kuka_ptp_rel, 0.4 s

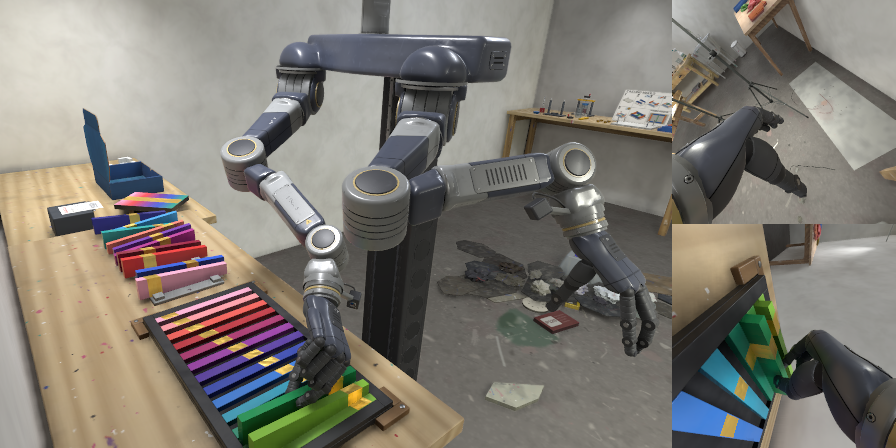R joints -35 66 -93 48 10 -38 21, 461 341 901, 74 3 -67, 0 100 5, 2, tips 15 35 124, 16 59 125, 6 45 63, -10 43 56, -22 42 50. L joints 32 73 92 121 -42 -84 -64, 91 571 999, 4 -4 -100, -4 -100 4, 96, tips 15 12 123, 21 -106 124, 4 -106 125, -13 -107 122, -28 -104 102. Torso joints 637. Base. Camera 730 743 1371, -59 -71 -38, -78 62 3

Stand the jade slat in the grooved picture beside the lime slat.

R: PTP_REL {A1 0.03, A2 -0.29, A3 -0.01, A4 -0.05, A5 -0.45, A6 0.10, A7 0.30}
R: GRIP(0.0)
R: SET_thumb({thumb_x -1.3, thumb_y -4.3, thumb_z 1.3})
R: SET_index({index_x -0.5, index_y 4.1, index_z 1.3})
